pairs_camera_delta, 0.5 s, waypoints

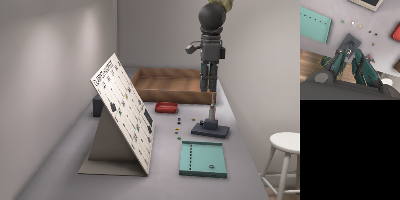R 199 -51 1349, -1 96 29, 3 -29 96, 23. Camera 497, 2 -96 -28

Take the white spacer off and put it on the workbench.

position x=-1 y=+53 z=+15 rotation rx=+0.0 ry=+0.0 rz=-0.1
